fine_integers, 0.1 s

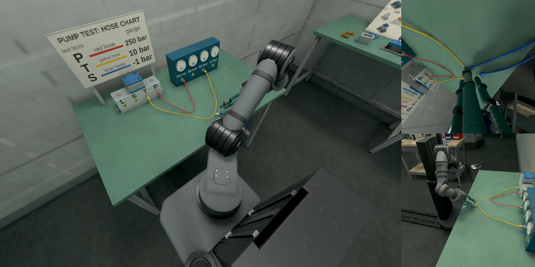R 402 -360 855, 50 47 -73, -52 -51 -68, 33. Base. Camera -4 125 1518, 44 -34 -83, -61 -79 0
40228,-35987,85506,-22311,9495,-3874,3287,0,0,0

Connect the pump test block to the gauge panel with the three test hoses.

40603,-35579,84459,-22317,9508,-3878,3283,20,0,1
